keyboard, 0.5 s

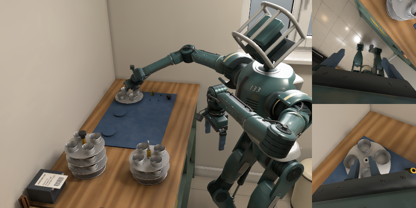R -201 935 1771, -38 73 57, 82 -2 58, 27. L 207 786 1037, 0 100 0, -30 0 95, 110. Base. Camera 1021, -2 51 86, 100 4 0

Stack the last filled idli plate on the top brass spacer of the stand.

R> a3 f5 w11 e2
